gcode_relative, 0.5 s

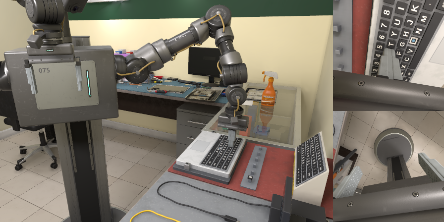R 317 1 1138, 0 0 -100, 0 -100 0, 110. L 260 612 847, 0 0 -100, -68 -74 0, 0. Base. Camera 1048 125 1304, -91 25 -33, 26 96 -1

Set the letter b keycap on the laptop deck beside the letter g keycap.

T2 G91 G1 X-0.3 Y0.5 Z6.8 A0.0 B0.0 C0.0 S0.2
